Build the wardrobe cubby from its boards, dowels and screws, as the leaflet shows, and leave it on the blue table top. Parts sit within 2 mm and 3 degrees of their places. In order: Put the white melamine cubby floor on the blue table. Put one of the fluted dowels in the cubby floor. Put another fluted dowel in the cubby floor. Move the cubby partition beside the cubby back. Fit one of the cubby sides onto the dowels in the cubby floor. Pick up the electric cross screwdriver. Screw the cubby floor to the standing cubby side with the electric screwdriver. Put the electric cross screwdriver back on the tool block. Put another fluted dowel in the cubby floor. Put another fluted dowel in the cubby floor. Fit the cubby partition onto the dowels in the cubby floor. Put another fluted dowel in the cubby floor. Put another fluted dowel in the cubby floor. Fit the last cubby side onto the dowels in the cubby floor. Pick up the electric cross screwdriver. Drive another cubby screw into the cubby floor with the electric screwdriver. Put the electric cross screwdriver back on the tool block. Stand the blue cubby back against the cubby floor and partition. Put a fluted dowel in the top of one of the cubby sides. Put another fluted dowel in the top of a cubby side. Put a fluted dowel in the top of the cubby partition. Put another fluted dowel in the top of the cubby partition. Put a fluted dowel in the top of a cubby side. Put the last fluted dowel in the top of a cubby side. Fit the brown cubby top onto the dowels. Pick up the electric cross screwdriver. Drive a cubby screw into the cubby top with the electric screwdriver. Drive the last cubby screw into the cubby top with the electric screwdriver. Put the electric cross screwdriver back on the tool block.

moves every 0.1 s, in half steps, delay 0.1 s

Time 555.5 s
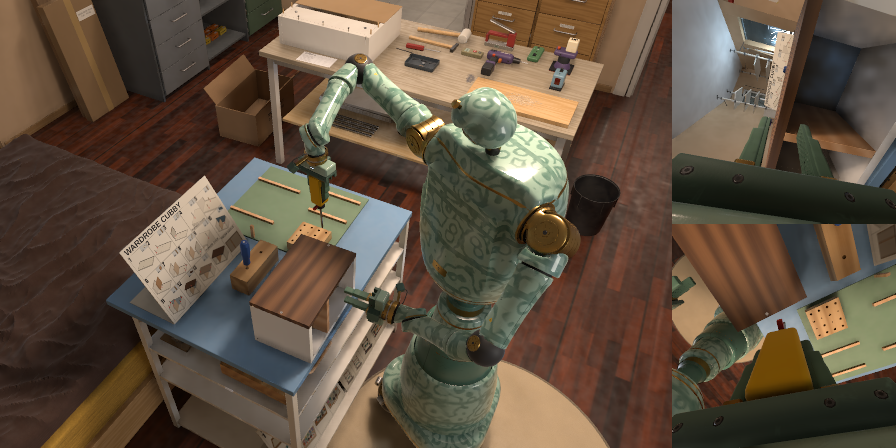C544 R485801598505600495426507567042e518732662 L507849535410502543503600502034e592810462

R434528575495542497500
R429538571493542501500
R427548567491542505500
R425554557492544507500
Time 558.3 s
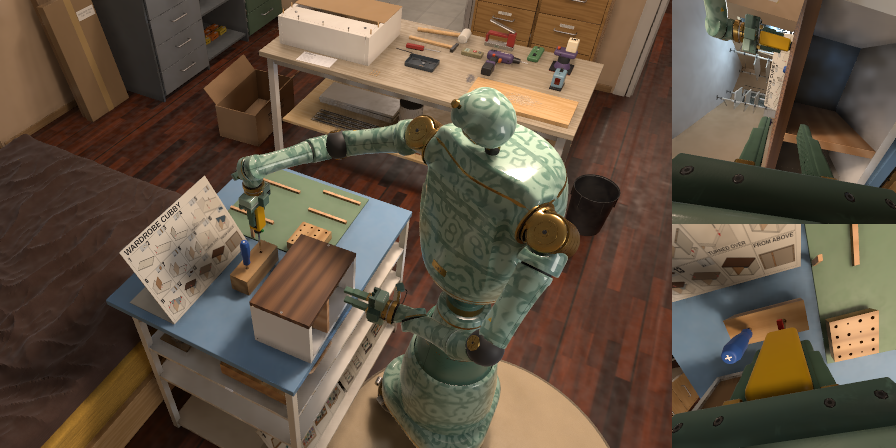C544 R434837606497600499548502587042e501784636 L507849535410502543503600502034e592810462

R502514501
R502512501
R500510500
R500506500
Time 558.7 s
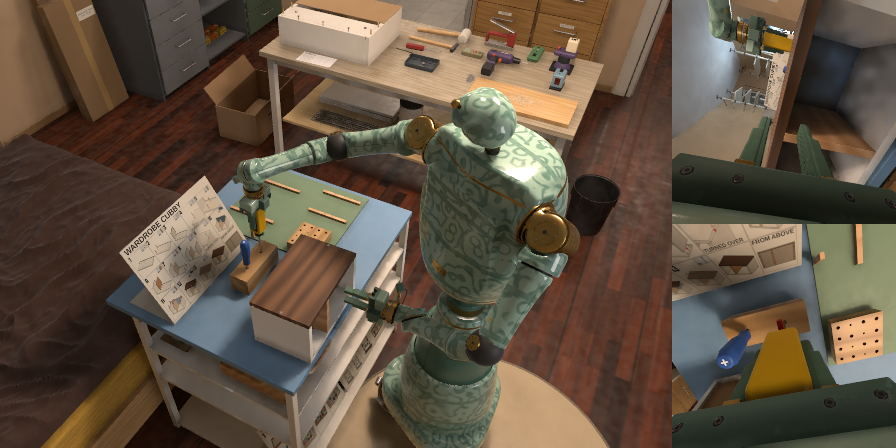C544 R434841606497600499549502587042e502785635 L507849535410502543503600502034e592810462

hold
hold
hold
R501514498
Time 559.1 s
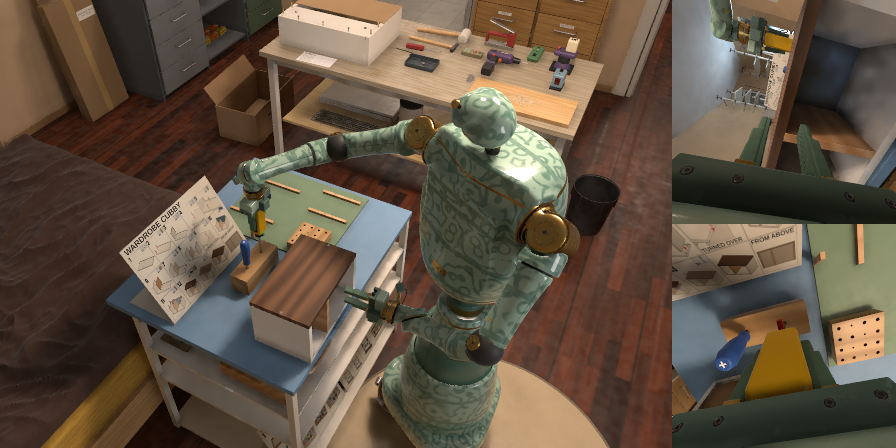C544 R434842606497600499549502587042e502786635 L507849535410502543503600502034e592810462

R501530498
R502536501
R502534501
R502534501
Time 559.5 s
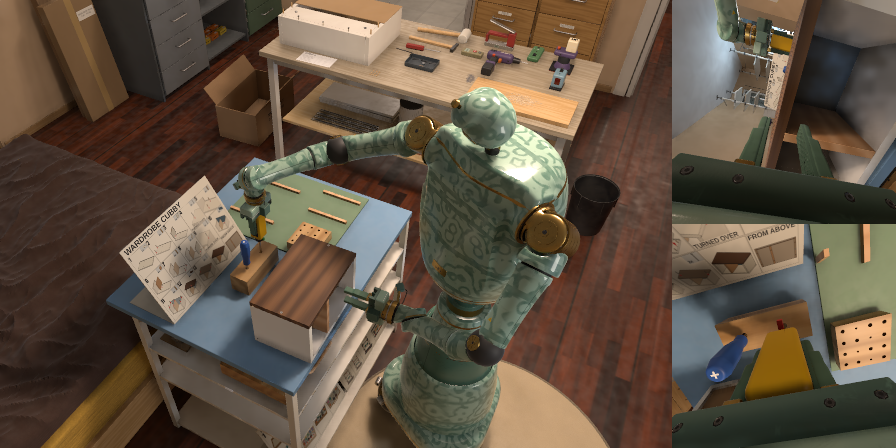C544 R434848606497600499549502587042e502787634 L507849535410502543503600502034e592810462

R503532499
R503526499
R502522501501498498520
R502512501
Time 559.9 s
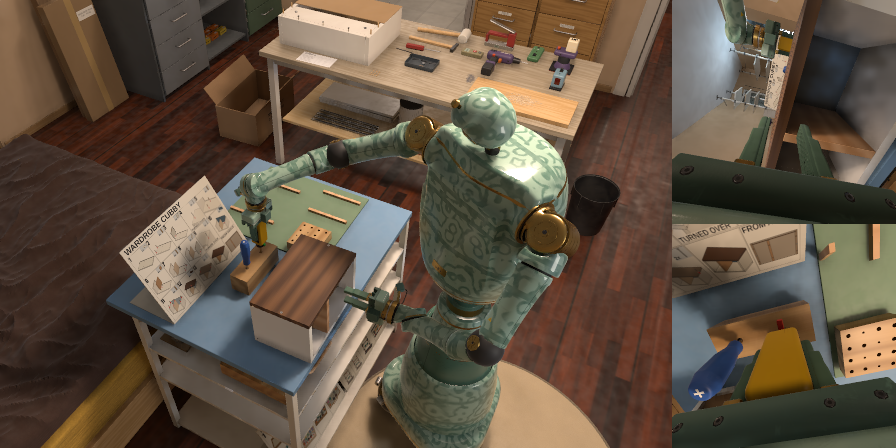C544 R434854606497600499549502587042e503790632 L507849535410502543503600502034e592810462

hold
hold
hold
hold
R500474500 L520502490500500500540
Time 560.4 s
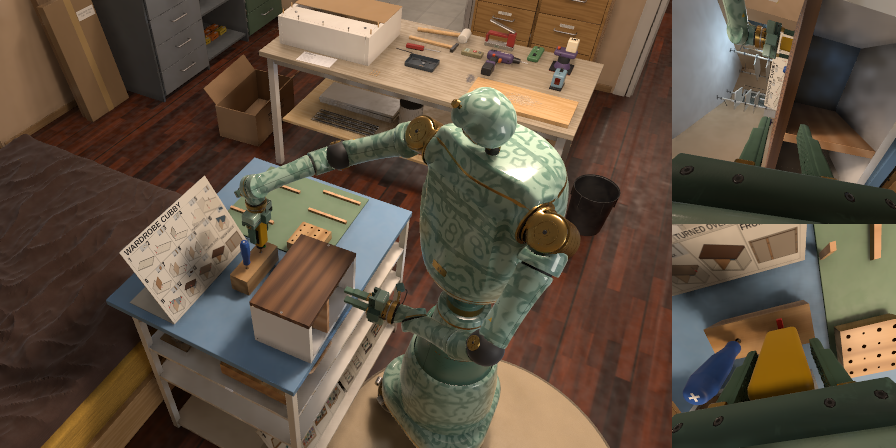C544 R434855606498600499548502588062e502790631 L507849535410502543503600502034e592810462

R498444499497502501500 L542502482500500500540
R498434499 L550502477499500502540
R500434500 L548502478499500502537
R500436500 L547502480
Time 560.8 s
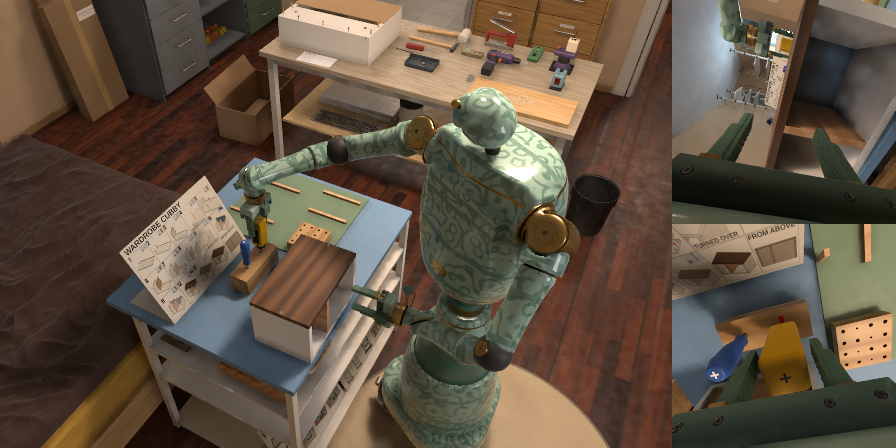C544 R434845606497600498549503587062e502787634 L515849531410502543502600501076e597810457

R498436499501500498540 L544502481
R497438501500500500540 L526502486
R500442500500500500540
R499444502500502500518
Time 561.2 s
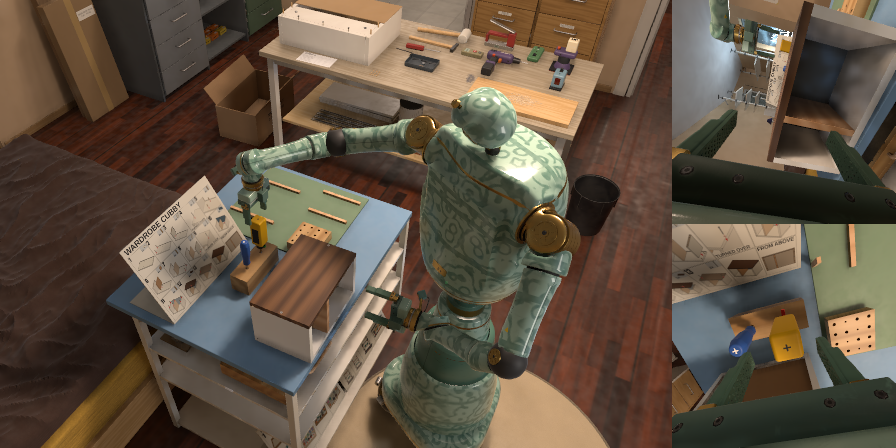C544 R434830605497600498549503587092e501781637 L523849527410502543502600501110e604809452

R499448502 L499502502
R500470500
hold
hold
